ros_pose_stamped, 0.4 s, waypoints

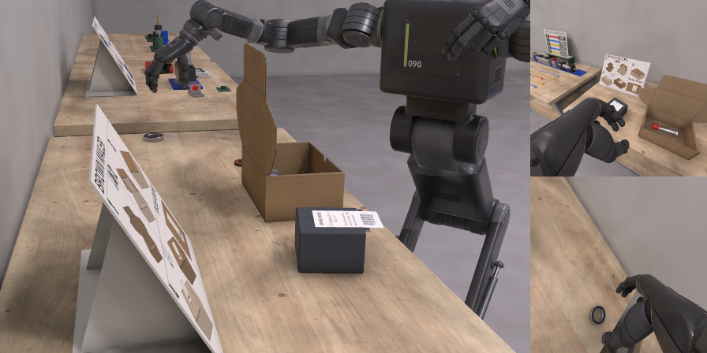R 330 -655 160, -3 -17 -99, 92 -39 4, 74, tips 15 2 124, 23 91 125, 6 91 125, -10 41 66, -21 39 60. L 456 189 342, 0 -62 -78, -100 0 0, 22, tips 15 -28 124, 24 -65 125, 6 -65 125, -10 -40 66, -22 -39 60. Base. Camera 1706 615 495, -79 -54 -31, -57 82 1
right_pose: {position: {x: 0.3303, y: -0.6551, z: 0.1603}, orientation: {x: 0.831, y: 0.550, z: -0.059, w: 0.062}}
right_gripper: {position: 0.0738}
right_thumb: {thumb_x: 0.0148, thumb_y: 0.0024, thumb_z: 0.1245}
right_index: {index_x: 0.0234, index_y: 0.0911, index_z: 0.1255}
right_middle: {middle_x: 0.0062, middle_y: 0.0913, middle_z: 0.1255}
right_ring: {ring_x: -0.0098, ring_y: 0.0406, ring_z: 0.0656}
right_little: {little_x: -0.0214, little_y: 0.0391, little_z: 0.0596}
left_pose: {position: {x: 0.4559, y: 0.1887, z: 0.3422}, orientation: {x: 0.667, y: -0.668, z: 0.234, w: 0.234}}
left_gripper: {position: 0.0224}
left_thumb: {thumb_x: 0.0152, thumb_y: -0.0279, thumb_z: 0.1245}
left_index: {index_x: 0.0238, index_y: -0.0655, index_z: 0.1252}
left_middle: {middle_x: 0.0061, middle_y: -0.0652, middle_z: 0.1250}
left_ring: {ring_x: -0.0097, ring_y: -0.0400, ring_z: 0.0661}
left_little: {little_x: -0.0217, little_y: -0.0391, little_z: 0.0600}
base: {forward: 0.0000, left: 0.0000, turn_left: 0.000}

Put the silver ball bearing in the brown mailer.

right_pose: {position: {x: 0.3399, y: -0.7107, z: 0.0657}, orientation: {x: 0.857, y: 0.516, z: 0.000, w: 0.002}}
right_gripper: {position: 0.0737}
right_thumb: {thumb_x: 0.0149, thumb_y: 0.0026, thumb_z: 0.1244}
right_index: {index_x: 0.0234, index_y: 0.0913, index_z: 0.1255}
right_middle: {middle_x: 0.0061, middle_y: 0.0914, middle_z: 0.1255}
right_ring: {ring_x: -0.0098, ring_y: 0.0407, ring_z: 0.0656}
right_little: {little_x: -0.0209, little_y: 0.0391, little_z: 0.0591}
left_pose: {position: {x: 0.4563, y: 0.1884, z: 0.3419}, orientation: {x: 0.667, y: -0.668, z: 0.234, w: 0.235}}
left_gripper: {position: 0.0221}
left_index: {index_x: 0.0238, index_y: -0.0657, index_z: 0.1252}
left_middle: {middle_x: 0.0068, middle_y: -0.0650, middle_z: 0.1255}
left_ring: {ring_x: -0.0098, ring_y: -0.0401, ring_z: 0.0660}
left_little: {little_x: -0.0216, little_y: -0.0391, little_z: 0.0601}
base: {forward: -0.0001, left: 0.0001, turn_left: 0.000}
